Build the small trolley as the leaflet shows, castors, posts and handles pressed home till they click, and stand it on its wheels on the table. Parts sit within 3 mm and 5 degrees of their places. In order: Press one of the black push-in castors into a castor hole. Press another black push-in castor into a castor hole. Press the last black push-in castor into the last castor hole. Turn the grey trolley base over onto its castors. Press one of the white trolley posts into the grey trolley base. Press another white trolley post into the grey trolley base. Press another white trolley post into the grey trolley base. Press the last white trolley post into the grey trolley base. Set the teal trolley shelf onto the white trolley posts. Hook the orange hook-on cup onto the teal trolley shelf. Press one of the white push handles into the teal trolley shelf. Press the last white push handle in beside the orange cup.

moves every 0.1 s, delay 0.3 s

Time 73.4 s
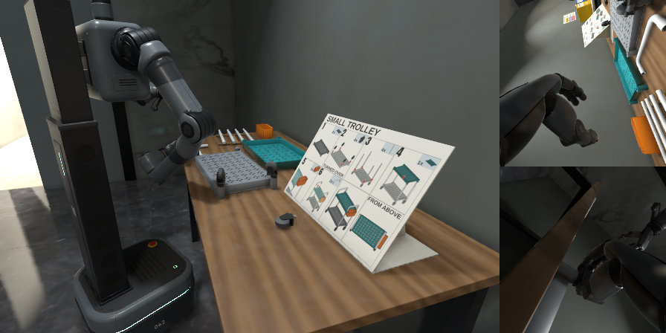C520 R442588542595490530469492595023t515535622i526571624m506578624r487541558e461546458 L424543613586531541451528582061t517492623i527415625m506414625r487460566e287509599

R495500499501501500500
R491500499501502500500
R489499499501502500500
R489499498501503500500
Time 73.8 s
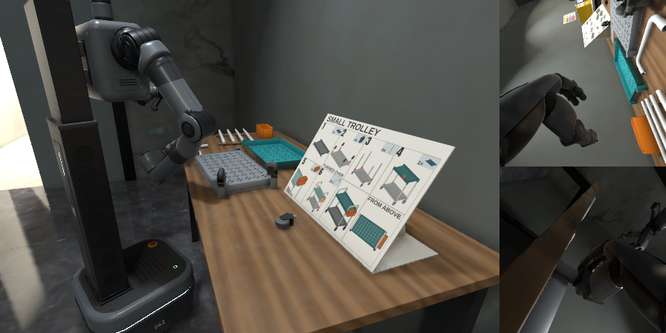C520 R442588542595490530469492595023t515535622i526571624m506578624r487542556e461545458 L424543613586531541451528582061t517492623i527415625m506414625r487460566e287509599

R488500498501503500500m500487496r500501500
R489500499501503500500
R492502499
R496505499
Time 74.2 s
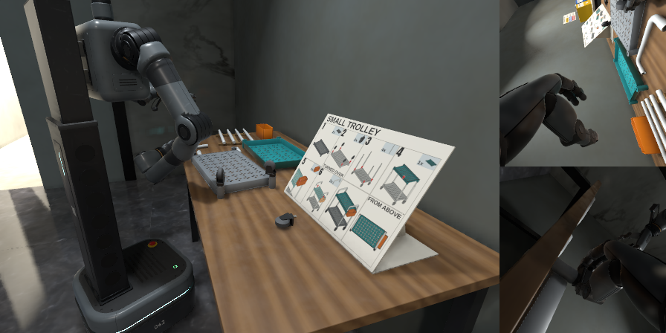C520 R438588541596490527472492596023t516535622i526571624m506577624r487542556e458548458 L424543613586531541451528582061t517492623i527415625m506414625r487460566e287509599

R498504499501501500500
hold
hold
Rt506522491i499487497m500491498
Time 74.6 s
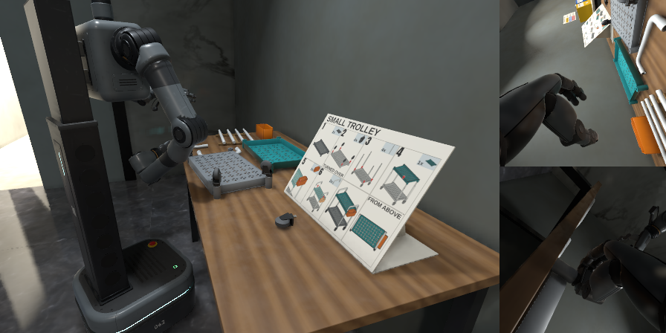C520 R435589540596489525474492596022t516535622i526571624m506576623r486543556e454550459 L424543613586531541451528582061t517492623i527415625m506414625r487460566e287509599

Rt502508497i500495499m500497499
Rt500499500i500501500m500501500
Rt500499500i500501500m500501500
Rt501499500i500502500m500502500
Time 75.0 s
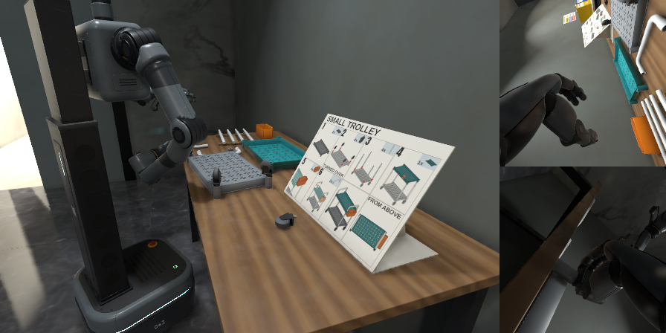C520 R435589540596490524475492596023t515535622i526572624m506576624r486543556e454550459 L424544613586531541451528582061t517492623i527415625m506414625r487460566e287509599

Rt501498500i500502500m500502500
R500500500t502492500i501506500m500506500r500499502
Rt503479501i501510500m500510500r500499505
Rt503477501i501507501m500508501r500497506
